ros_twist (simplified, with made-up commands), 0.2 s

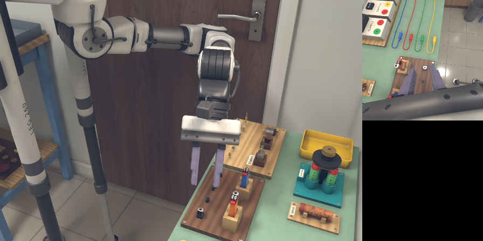R 570 -251 96, 2 -58 -81, -98 -15 8, 32. Camera 633 -784 606, -17 81 -57, 98 20 0

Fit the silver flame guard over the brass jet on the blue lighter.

twist: {linear: {x: -0.009, y: -0.028, z: -0.051}, angular: {x: -0.26, y: -0.18, z: -0.62}}
gripper: {position: 0.032}
